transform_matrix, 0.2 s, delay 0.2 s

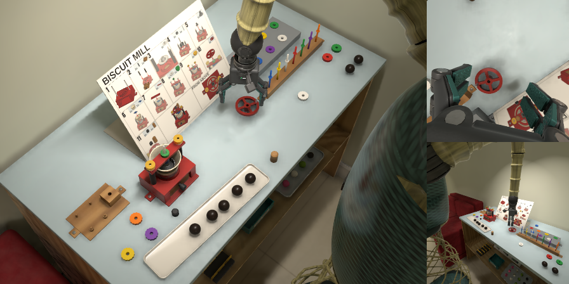R 638 -285 886, 0 1 -100, 87 50 1, 103. Base. Camera 146 552 2062, 33 -46 -83, -81 -58 0
matrix: -0.501 0.866 0.001 0.638 0.866 0.501 0.011 -0.285 0.009 0.006 -1.000 0.886; gripper: 0.103
base: 0.000 0.000 0.000

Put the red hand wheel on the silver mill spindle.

matrix: -0.491 0.871 0.005 0.633 0.871 0.491 0.007 -0.316 0.004 0.007 -1.000 0.857
